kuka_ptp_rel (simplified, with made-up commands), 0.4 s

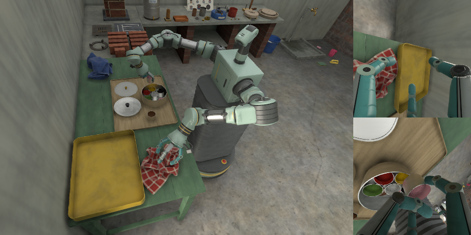R joints 99 33 -110 65 -119 132 -33, 519 -306 142, -42 -12 -90, -87 -24 44, 55, tips 0 29 102, 35 19 147, -35 19 146. L joints -37 134 24 113 76 -62 -48, 584 420 256, 64 34 -69, 48 53 70, 80, tips 0 48 147, 42 -24 147, -42 -24 147. Torso joints 299. Base. Camera 717 820 1038, -25 -60 -76, -95 28 9

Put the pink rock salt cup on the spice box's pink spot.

R: PTP_REL {A1 -3.52, A2 3.19, A3 8.21, A4 5.86, A5 2.35, A6 -0.55, A7 21.43}
R: GRIP(40.6)
L: GRIP(80.9)
